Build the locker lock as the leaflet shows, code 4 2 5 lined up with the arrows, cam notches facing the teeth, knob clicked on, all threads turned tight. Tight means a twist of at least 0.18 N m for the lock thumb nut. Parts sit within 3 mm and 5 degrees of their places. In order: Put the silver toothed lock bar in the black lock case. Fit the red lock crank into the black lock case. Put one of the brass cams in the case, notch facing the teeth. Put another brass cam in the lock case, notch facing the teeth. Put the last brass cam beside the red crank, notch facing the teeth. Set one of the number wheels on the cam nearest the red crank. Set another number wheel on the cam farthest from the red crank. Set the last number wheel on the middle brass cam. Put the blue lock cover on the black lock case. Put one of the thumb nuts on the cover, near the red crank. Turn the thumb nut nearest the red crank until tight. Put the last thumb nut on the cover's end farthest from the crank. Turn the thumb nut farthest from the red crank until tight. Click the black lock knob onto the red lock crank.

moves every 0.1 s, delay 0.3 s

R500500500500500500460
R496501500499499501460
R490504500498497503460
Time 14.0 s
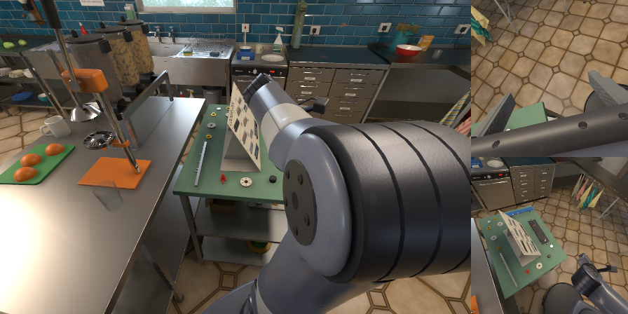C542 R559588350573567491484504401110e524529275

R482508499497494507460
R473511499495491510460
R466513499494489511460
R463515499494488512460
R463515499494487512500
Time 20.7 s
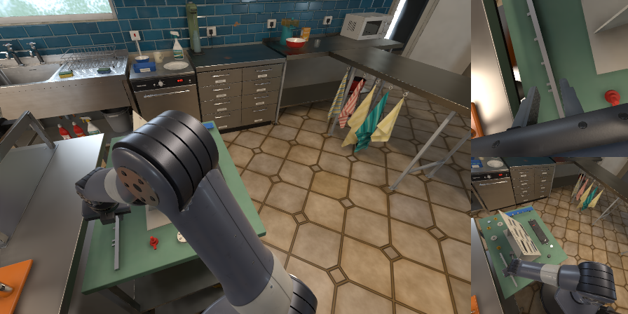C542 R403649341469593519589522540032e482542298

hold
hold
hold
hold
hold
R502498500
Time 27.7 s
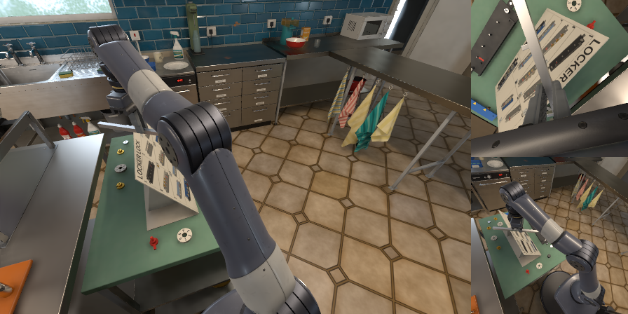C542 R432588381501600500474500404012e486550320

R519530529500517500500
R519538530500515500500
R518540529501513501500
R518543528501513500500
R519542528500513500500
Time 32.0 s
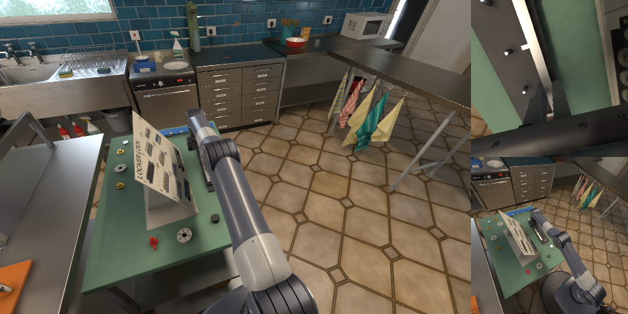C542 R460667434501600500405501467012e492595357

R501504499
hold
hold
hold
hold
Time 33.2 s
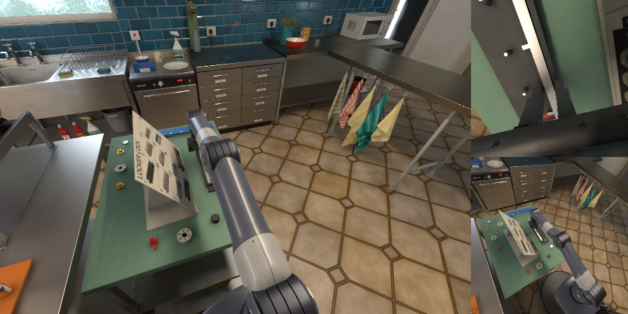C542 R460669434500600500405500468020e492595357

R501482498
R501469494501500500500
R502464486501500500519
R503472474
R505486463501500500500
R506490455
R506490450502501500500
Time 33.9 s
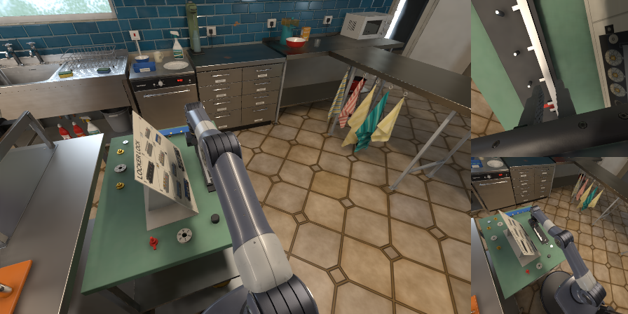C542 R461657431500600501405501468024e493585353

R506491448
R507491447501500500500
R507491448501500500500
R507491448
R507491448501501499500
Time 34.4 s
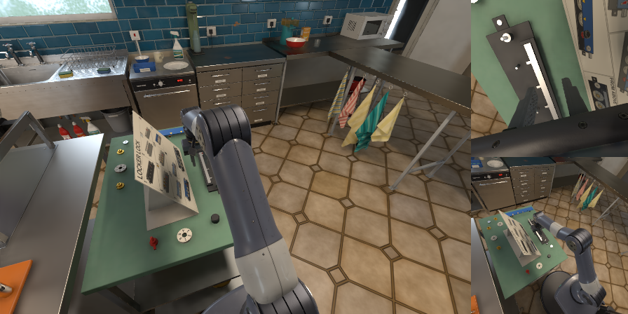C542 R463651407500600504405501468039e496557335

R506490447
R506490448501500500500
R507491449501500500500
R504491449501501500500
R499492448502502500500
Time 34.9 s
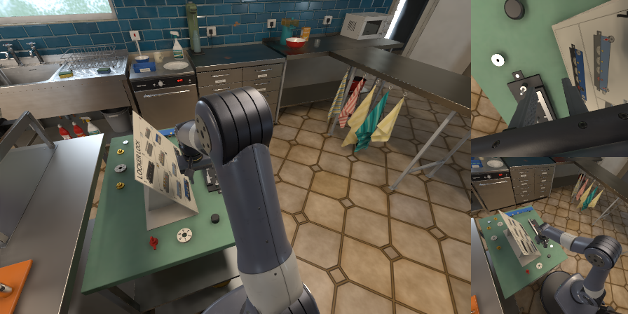C542 R467646378501600507405503469039e502541314

R490494452502504500500
R479497455502507501500
R470500459502509501500
R464503464502510501500
R458507473502511502500
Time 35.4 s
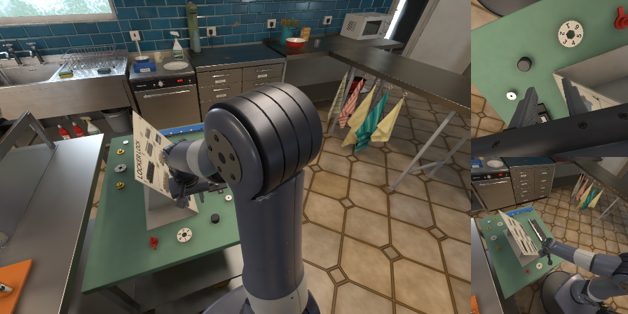C542 R467642351501599511404504472039e509532294

R453511480502513502500
R455513487502513502500
R457514492502512502500
R465511495502509502500
R477507497501506502500
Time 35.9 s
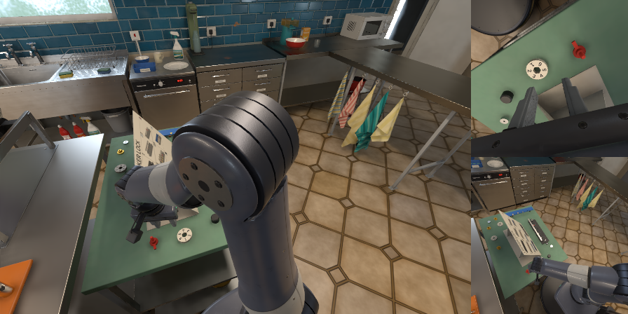C542 R446645333502599516400503493039e500533290

R489503499
R497501500500501501500
hold
hold
hold
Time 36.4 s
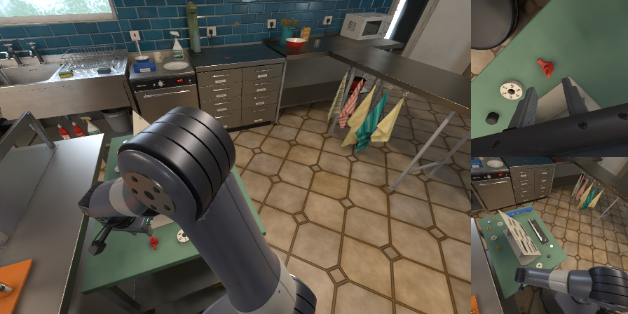C542 R430650330502598519400500508039e488538293

hold
hold
R501500501
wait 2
R502500501
R503507503
R504515506
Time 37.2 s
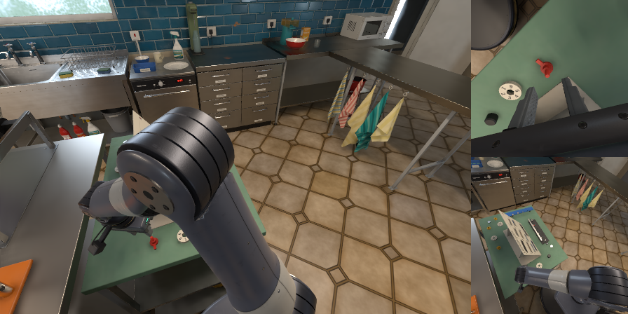C542 R430651331502598519400500508039e487539293

R504522507
R504525507501499500500
R504523505
R503520502
R501516501
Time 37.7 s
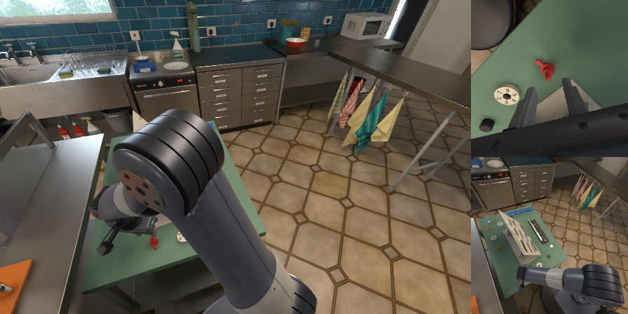C542 R431658333502598519400500508039e484541296

R501513500
R501507500
hold
hold
hold
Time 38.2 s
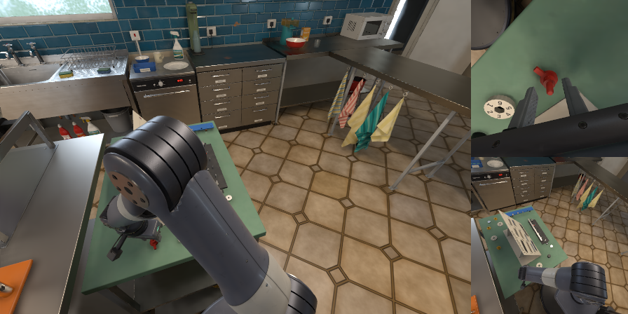C542 R432668334502598520400500507039e478545299

R501499500500500500462
hold
hold
hold
hold
hold
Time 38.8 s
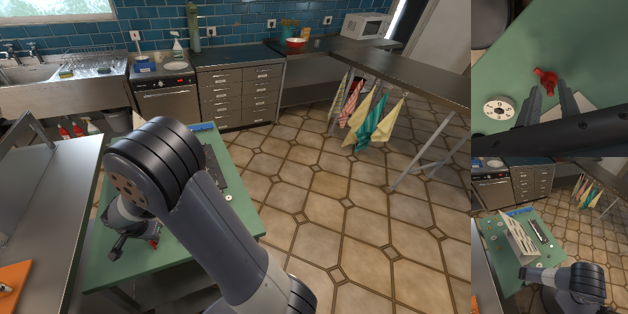C542 R431668334502598520400500507022e478545299

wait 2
R501496500
R501489500
R501480500
R501471500
R501465500
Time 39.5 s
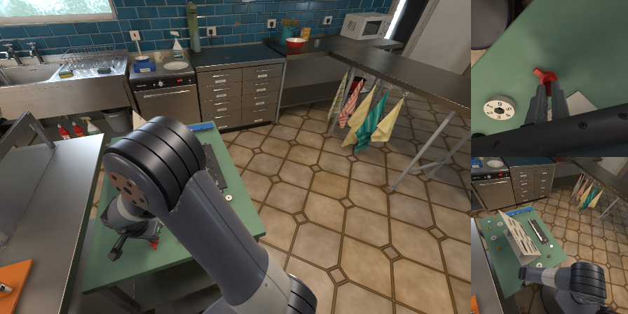C542 R431668334502598520400500507009e478545299

R501466501499499500500
R501471502
R501480503500498500500
R501489502
hold
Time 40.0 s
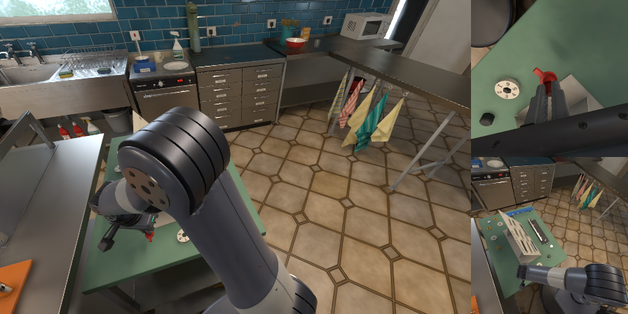C542 R431652334501598519400500506009e487539295

hold
hold
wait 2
B498494505
B496482513
B494469522
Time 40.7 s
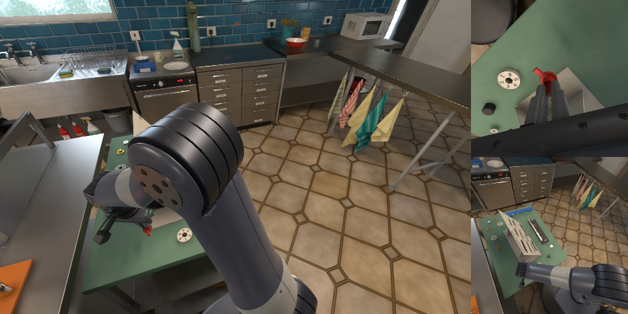C542 R431647335501598519400500505009e490538294

B493459529
B491451535
B490444540
B490440544
B490439545
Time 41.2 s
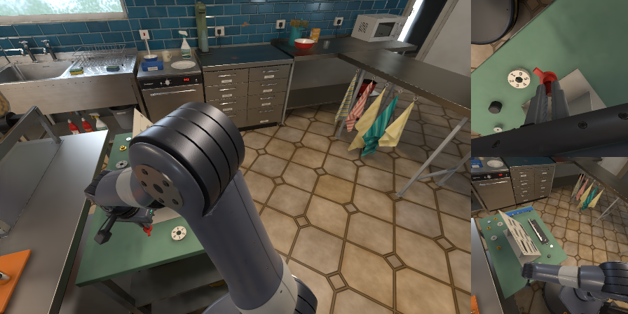C542 R432647335501598519400500505009e490537294

B490439545
B490443541
B491450536
B493459530
B495470523
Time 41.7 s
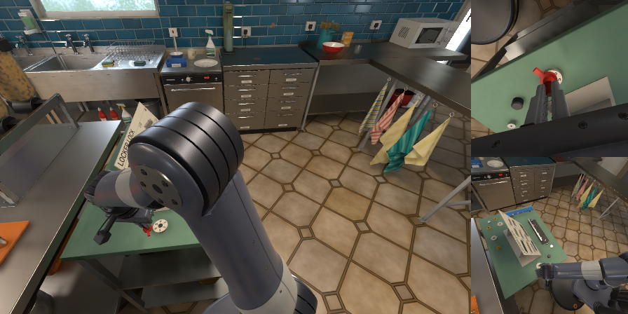C542 R431647335501598519400500505009e490538294

R499500500 B497481514
B499493506
B500497503
B501493506
B503486510
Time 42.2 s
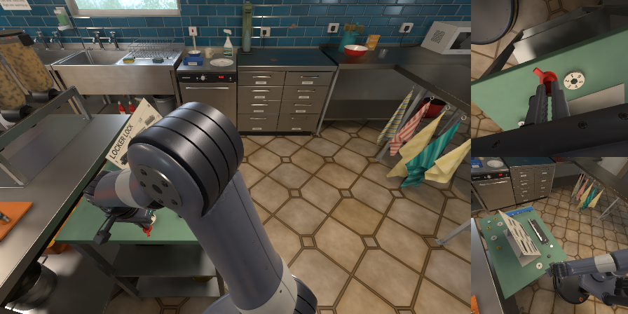C542 R431647335501598519400500505009e489538294

B505481515
B506476519
B507471523
B508467526
B510462531
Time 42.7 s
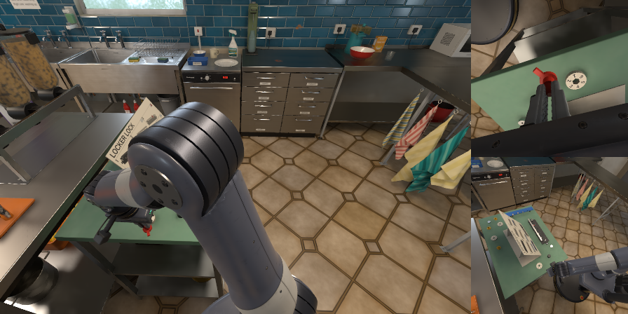C542 R431647335501598519400500505009e490538294

B511458534
B512454537
B513451540
B515446544
B516443546
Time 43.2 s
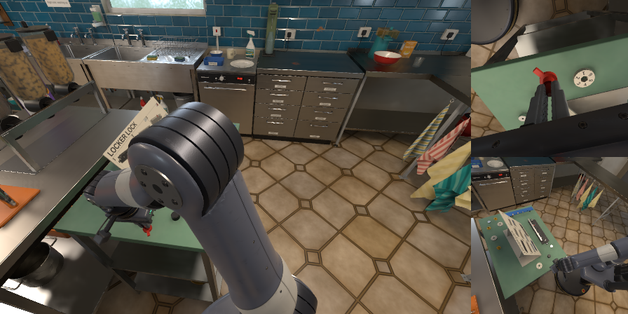C542 R432647335501598519400500505009e490538294

B517439549
B517438550
B518437552
B519433555
B519431556
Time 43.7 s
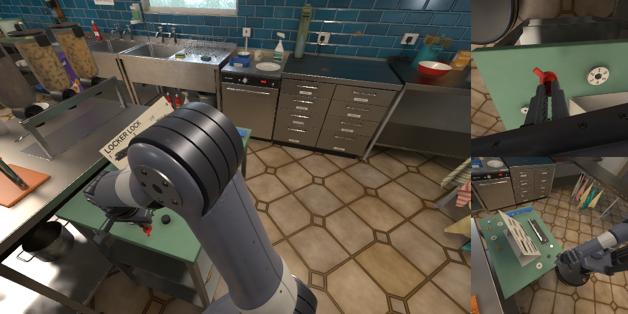C542 R431647335501598519400500505009e490538294

B520430557
B520431556
B520429557
B519430557
B520429559
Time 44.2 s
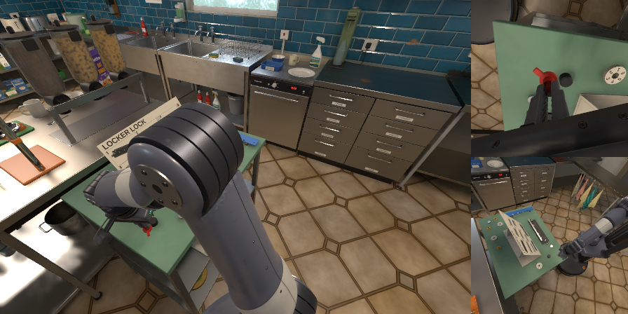C542 R431647335501598519400500505009e489538294

B520430557
B520432554
B519433555
B518436553
B517437551
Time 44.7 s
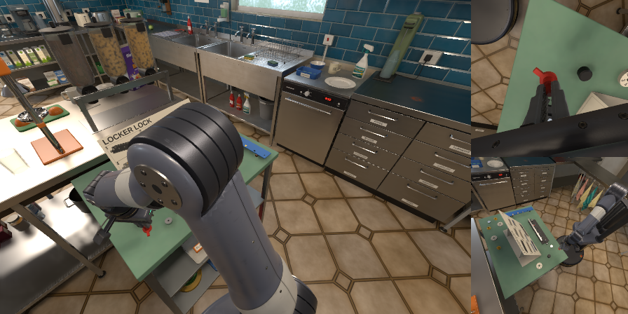C542 R431647335501598519400500505009e489538294

B517440548
B516443546
B515446544
B513451540
B512453538
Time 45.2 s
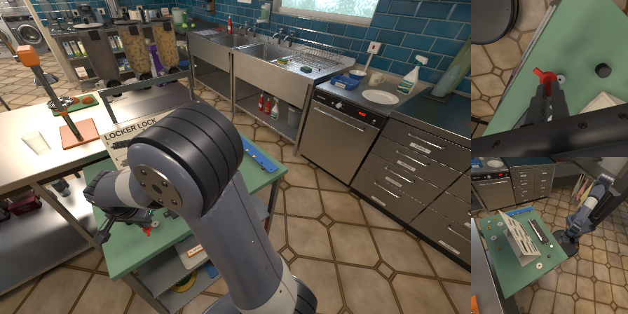C542 R431647335501598519400500505009e489538294

B511458534
B510462531
B508467526
B507471523
B506477519
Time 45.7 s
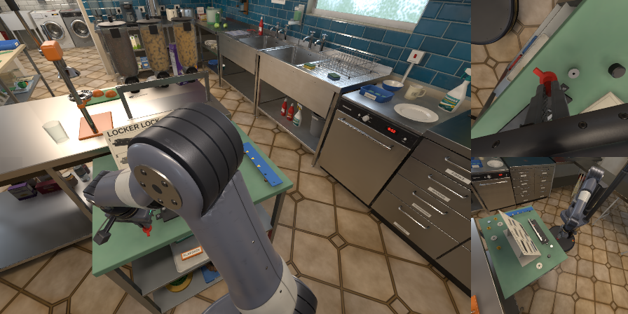C542 R431647335501598519400500505009e489538294

B505482515
B503487511
B502492506
B500496503
B499496503
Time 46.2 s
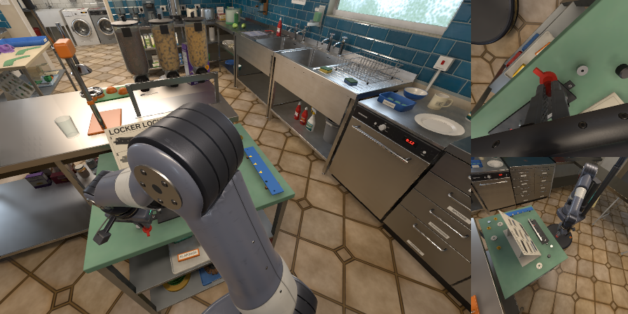C542 R431647335501598519400500505009e490538294

B498491507
B497484513
B495476519
B494470524
B493465528
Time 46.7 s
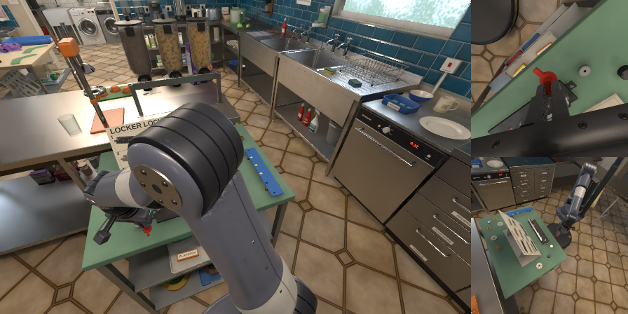C542 R432647335501598519400500505009e490538294

B492459533
B491454536
B491448541
B490443545
B489441547
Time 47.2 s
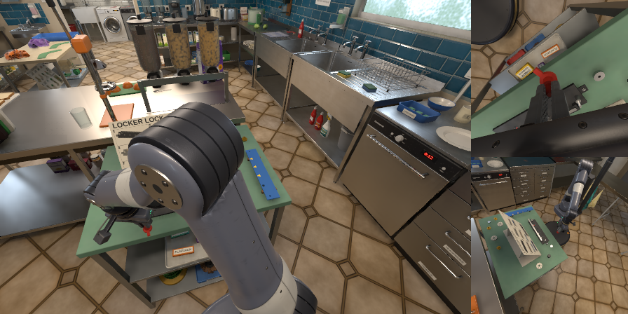C542 R432647335501598519400500505009e490538294

B489436550
B489434552
B489432554
B488431555
B488430555
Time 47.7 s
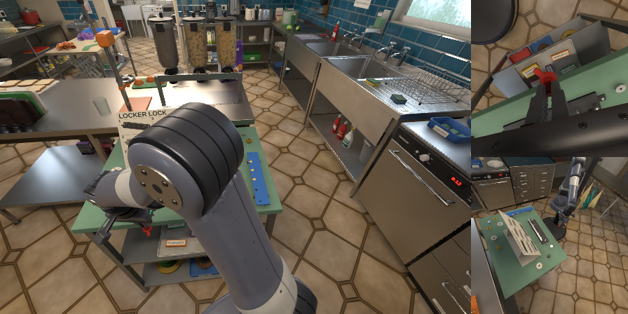C542 R432647335501598519400500505009e490538294

B488429557
B488431555
B488430555
B488431554
B489434552
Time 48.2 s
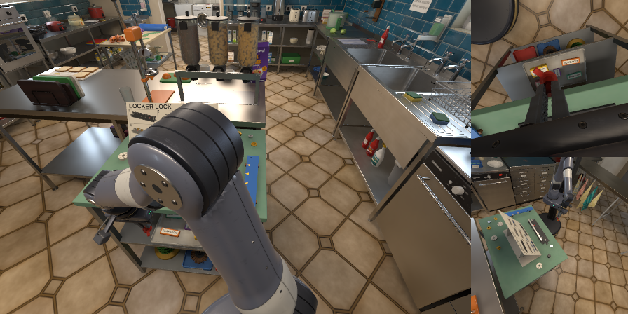C542 R431647335501598519400500505009e489538294

B489437550
B490443546
B490446543
B491450540
B492455536
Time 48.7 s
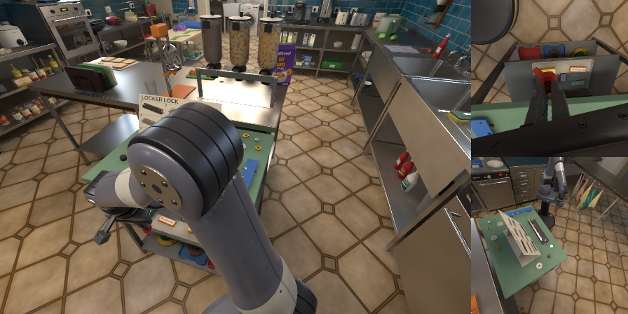C542 R431647335501598519400500505009e489538294

B493460531
B493466527
B494473522
B496479517
B497485512
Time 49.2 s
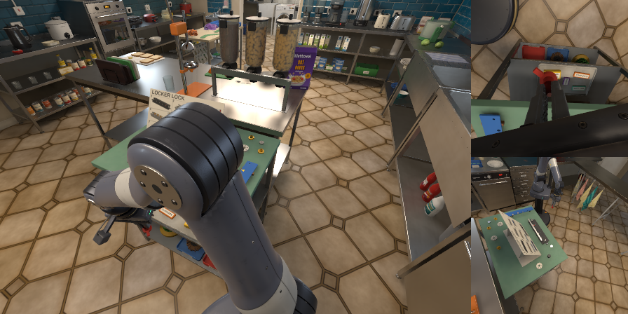C542 R431647335501598519400500505009e489538294

B498491507
B499496503
B501494505
B502485511
B503475518
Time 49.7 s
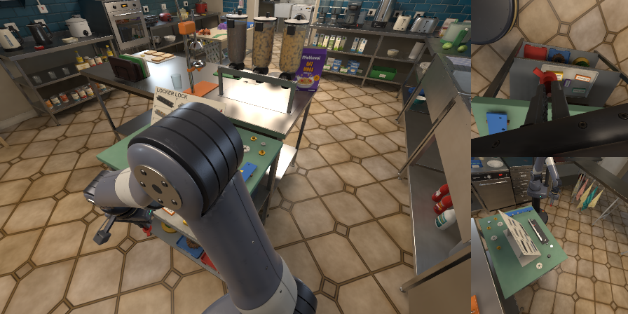C542 R431647335501598519400500505009e489538294

B505467524
B506460530
B507454535
B508447540
B509441544
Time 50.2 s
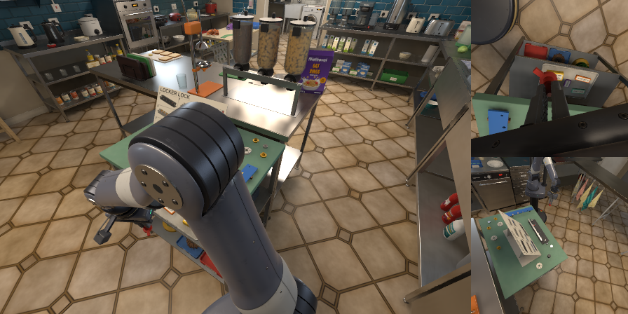C542 R432647335501598519400500505009e490537294

B510438547
B511434550
B511434551
B512433551
B512432552
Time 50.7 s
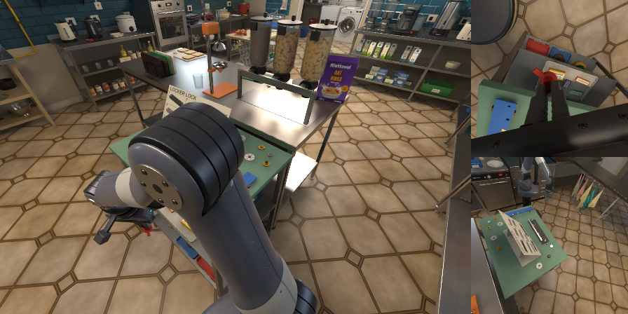C542 R432647335501598519400500505009e493538295

B511435549
B510436549
B509441545
B508447540
B508451537
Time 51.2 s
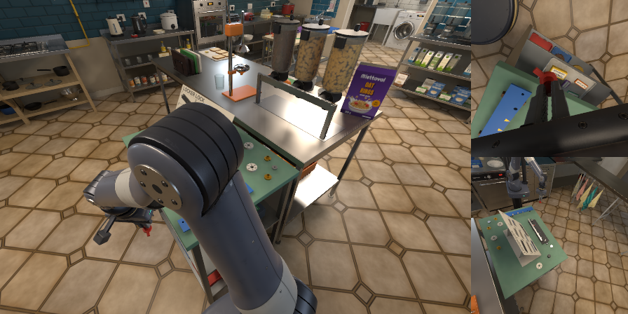C542 R431647335501598519400500505009e490538294

B507458531
B505468524
B503475519
B502483513
B501491507
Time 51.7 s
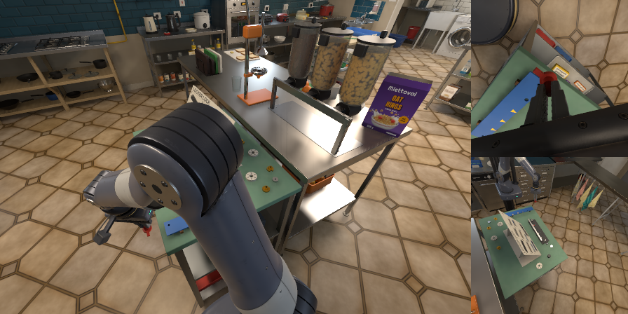C542 R431647335501598519400500505009e489538293

hold
hold
hold
hold
hold
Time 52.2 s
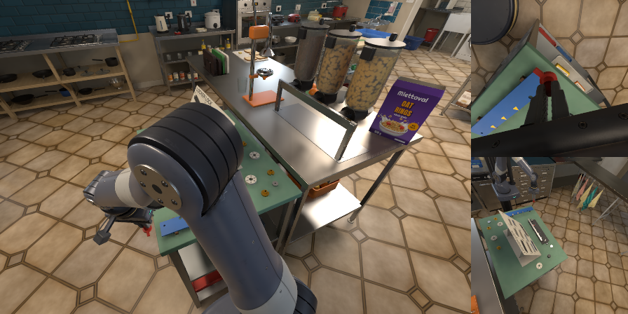C542 R431647335501598519400500505009e489538294

B506500498
B520499495
B534498492
B540497491
B535498492
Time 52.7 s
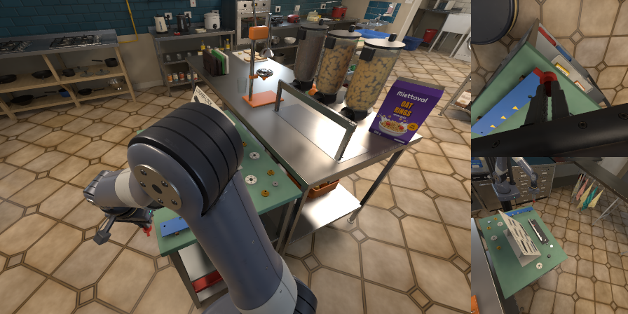C542 R431647335501598520400500505009e490538294

B521499495
hold
hold
hold
hold
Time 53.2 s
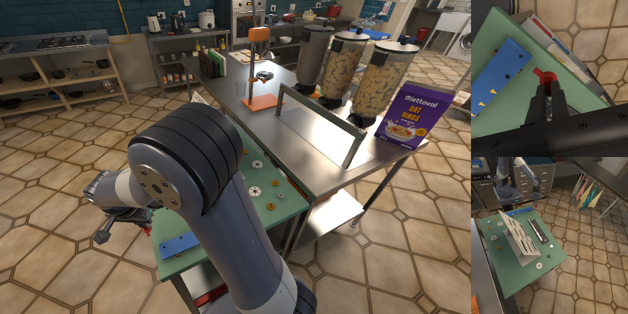C542 R431647335501598519400500505009e490538293

hold
hold
hold
R501500506499497500500
R502501513499494501500
R503502523498491501500
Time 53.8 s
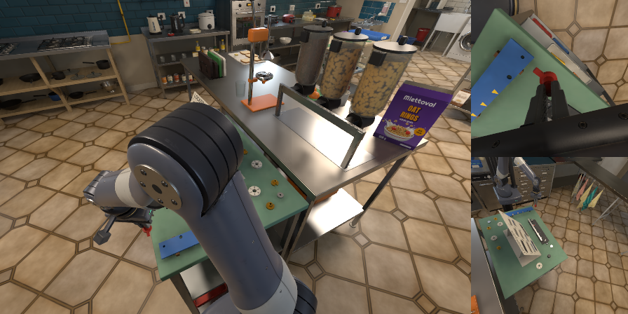C542 R431647335501598519400500505009e490538294

R503502530498488501500
R503503536497485502500
R503503538497483502500
R503503540498483502500
R503503539498483503500
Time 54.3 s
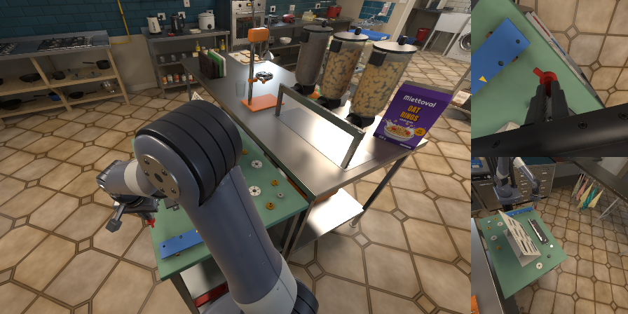C542 R432648344498599516400499491009e489539299

R503503538498483503500
R503503538499483503500
R503503539499483503500
R503503538499483503500
R502503535500485504500
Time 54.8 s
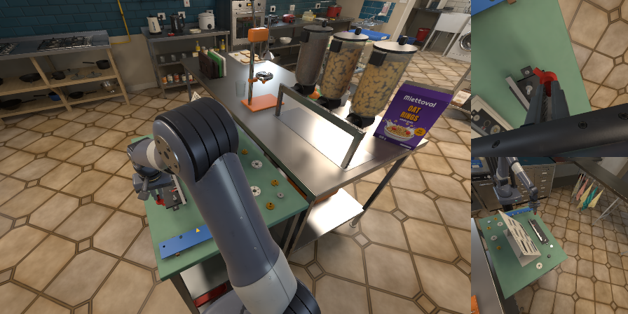C542 R432650365489599508408493461009e488544312

R502502531500487504500
R503501523500490502500
R502501514501490501500
R501500506505476501500
R501499502508460500500
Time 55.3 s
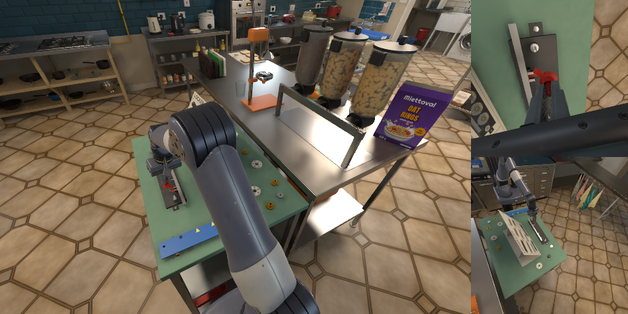C542 R433652385482598502424487436009e488553325

R501499499510452499500
R501499499510454499500
R501499499506471500500
hold
hold
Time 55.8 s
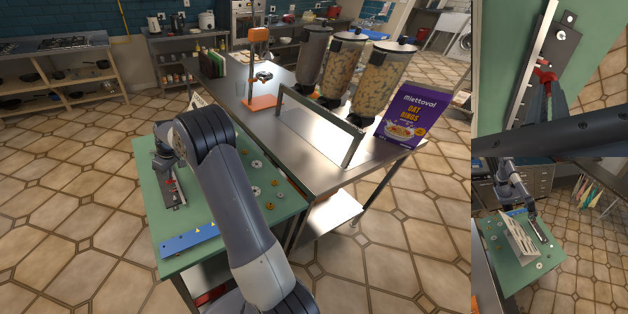C542 R433652389480598501470495405009e488555328

hold
R501499499500500500500
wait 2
R500498498
hold
R501499499
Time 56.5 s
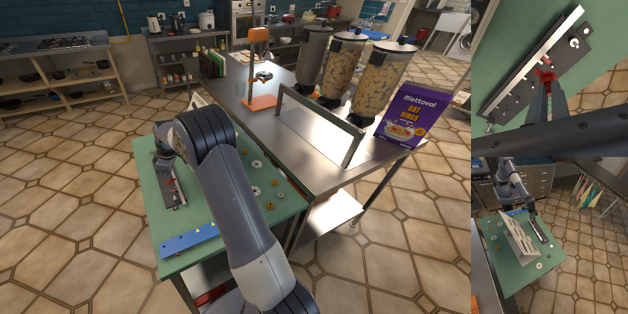C542 R433652389480598501495500400009e488555328

hold
R501501499
R500508497500499500500
R498516496
R498521495500499500500
R498522496
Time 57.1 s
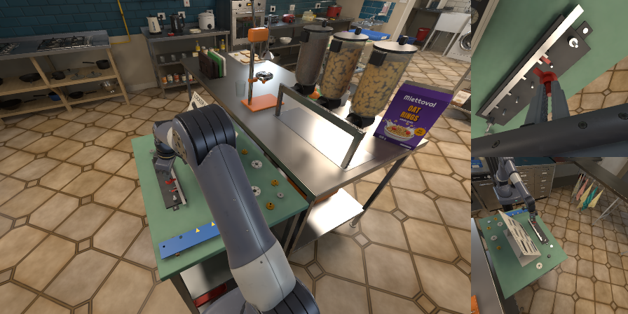C542 R433652389480598501495500400009e488555328

R499518497500499501500
R500513499
R502509500
R502508499
R501504499
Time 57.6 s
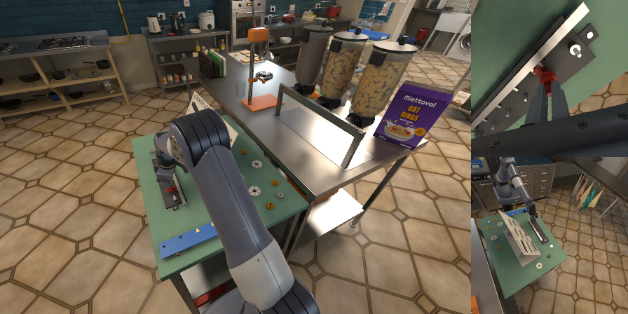C542 R432663387480598500497500400009e485559330

hold
hold
R501501499500500500510
R501501499500500500508
hold
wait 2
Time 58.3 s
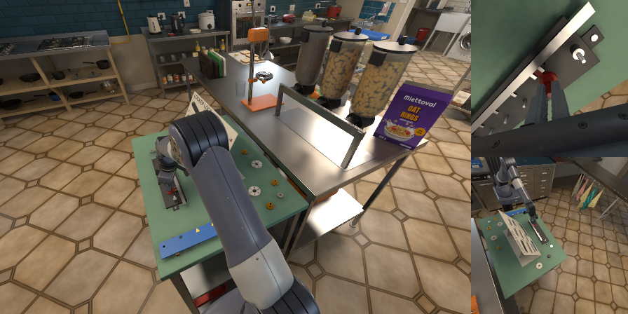C542 R432666387480598501497500400009e484560332

hold
R501500500
hold
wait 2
R501490499
R502481499
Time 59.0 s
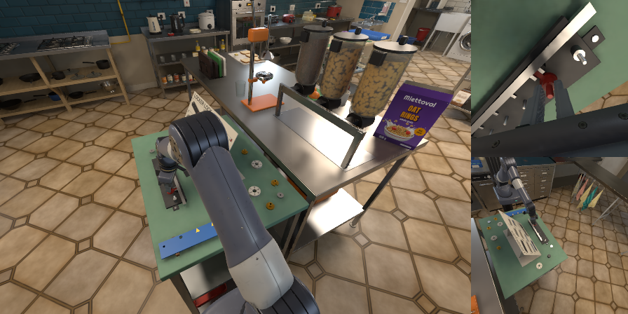C542 R432667387480598500497500400017e484560332

R509473497500503500500
R519469495500506500523
R534476491500510500500
R547486489500513500500
R552490488500515500500
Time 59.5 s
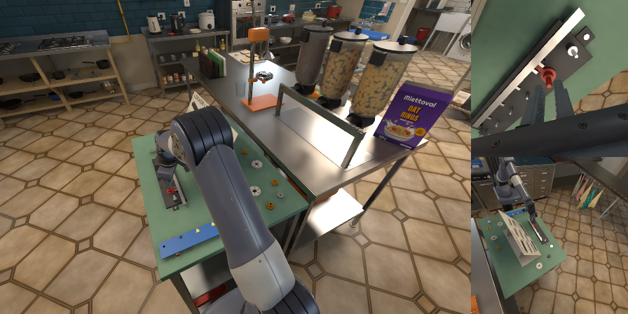C542 R435658386480598501494500400017e487557329

R552491487500516499500
R551491486500515499500
R552491487500515500500
R552491487500515500500
R551492488500515500500
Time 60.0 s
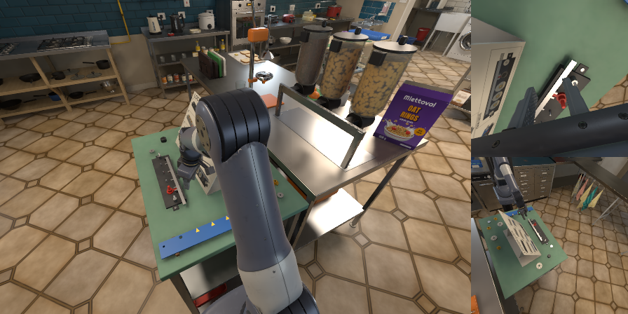C542 R459651381481598507469501405040e501543319

R552493494500515501500
R551494501501515501500
R548498514501514500500
R546501525502512500500
R544503534502512500500
